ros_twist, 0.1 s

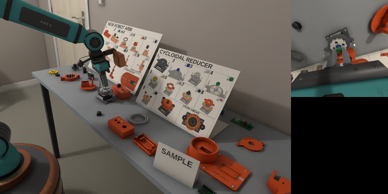R 472 -323 91, 18 -11 -98, 52 85 0, 17. Camera -304 -900 508, 81 36 -45, 43 -90 5

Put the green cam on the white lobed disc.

twist: {linear: {x: 0.012, y: 0.004, z: -0.032}, angular: {x: 0.00, y: 0.00, z: 0.00}}
gripper: {position: 0.000}
